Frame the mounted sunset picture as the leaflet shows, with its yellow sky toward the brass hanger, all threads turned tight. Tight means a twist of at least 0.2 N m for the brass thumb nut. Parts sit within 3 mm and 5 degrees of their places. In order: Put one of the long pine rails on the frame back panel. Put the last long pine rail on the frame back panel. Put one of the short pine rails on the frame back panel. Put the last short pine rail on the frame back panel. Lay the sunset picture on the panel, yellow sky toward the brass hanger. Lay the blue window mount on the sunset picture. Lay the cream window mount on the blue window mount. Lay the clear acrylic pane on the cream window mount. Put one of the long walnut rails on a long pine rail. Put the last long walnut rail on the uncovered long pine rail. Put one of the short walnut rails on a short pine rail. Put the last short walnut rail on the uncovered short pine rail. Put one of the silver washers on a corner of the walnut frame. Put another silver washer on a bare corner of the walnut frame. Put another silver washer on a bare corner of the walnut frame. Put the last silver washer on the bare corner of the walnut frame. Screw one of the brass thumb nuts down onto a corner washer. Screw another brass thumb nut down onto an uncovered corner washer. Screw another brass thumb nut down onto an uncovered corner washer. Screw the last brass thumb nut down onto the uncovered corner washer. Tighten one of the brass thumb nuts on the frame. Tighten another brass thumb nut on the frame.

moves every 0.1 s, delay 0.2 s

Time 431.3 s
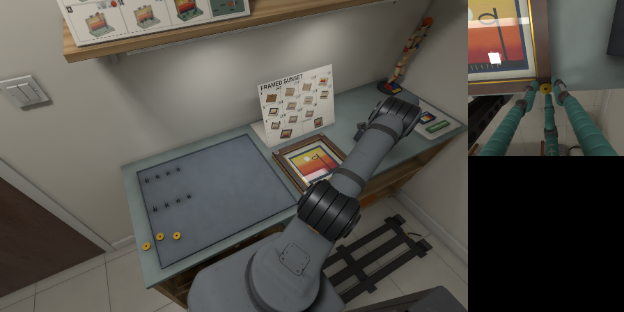C550 R636690393500600500533500594035e598590355 E474550

R500500500500448500500
R501500499500452500487
R499500501500471500500
R500500500500494500500
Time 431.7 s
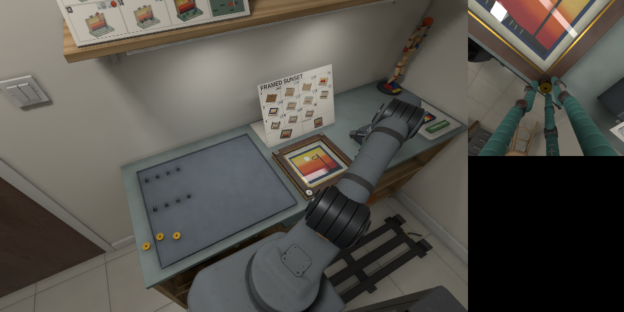C550 R635690393500600500457500590035e600590354 E474550

R500500500500521501500
R500499500501543501500
R500499500500552500500
R500499500500553500495
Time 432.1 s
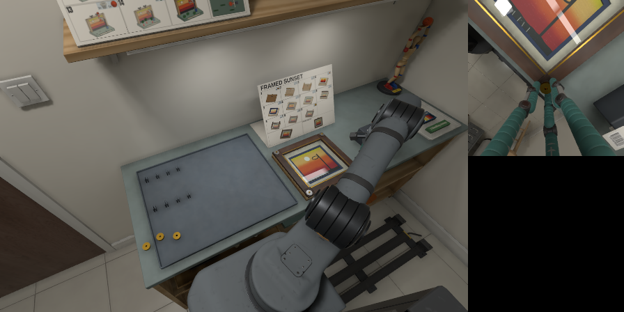C550 R635690393500600500463500593026e600591353 E474550

R500499500500552500500
R500499500500552500500
R500499500500553500500
R500499500500553500500
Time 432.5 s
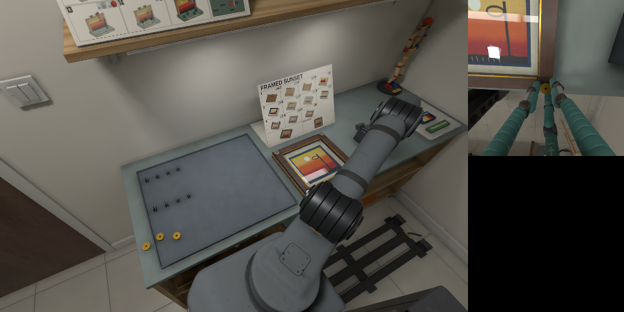C550 R635690392499600500541500591026e599590354 E474550

R500499500500552500500e499500501
R500499500499552500500
R501499500499553500500
R500499500500553500500
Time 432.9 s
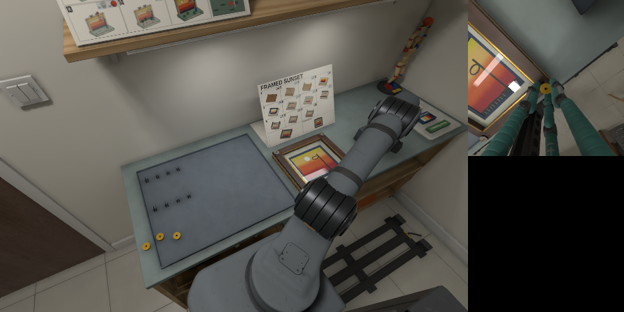C550 R635690393500600500594500534026e598590355 E474550

R500499500500553499500
R500499500500549500500
R500499500500530500500
R500499500500510500500
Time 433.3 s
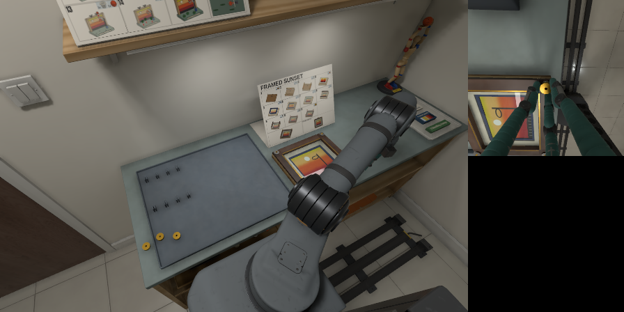C550 R635690393500600500590500457026e596591356 E474550

hold
hold
R500499500500500500510
hold
hold
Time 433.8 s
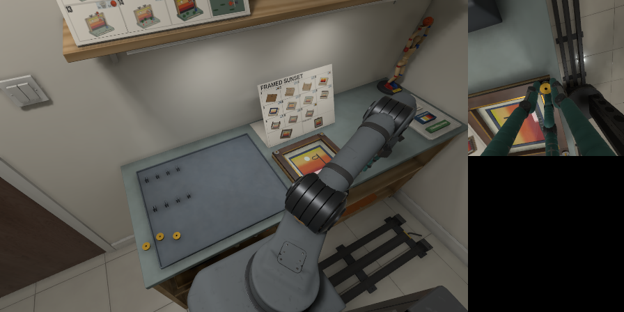C550 R635690392500600500581500442026e596591356 E474550

hold
hold
hold
hold
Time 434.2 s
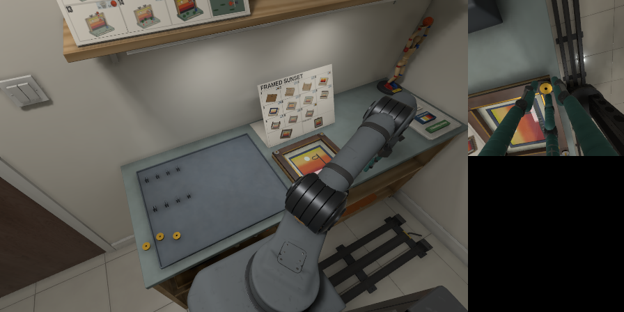C550 R635690393500600500581500441036e596591356 E474550

hold
hold
hold
R500501500
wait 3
R495488498500499500505
R487478495500496500500
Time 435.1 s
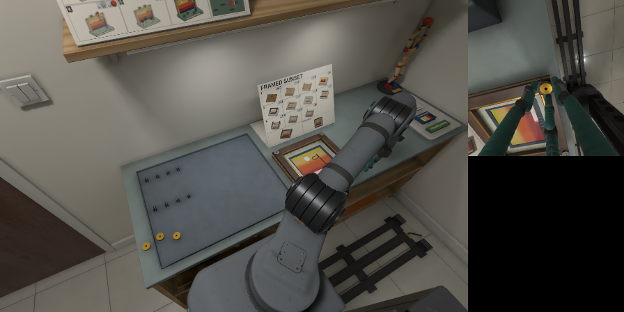C550 R635690393500600500581500441036e596591356 E474550

R471481490500492500500e482461495
R458491484499488500500
R451497481499486500500
R449499480499486500500
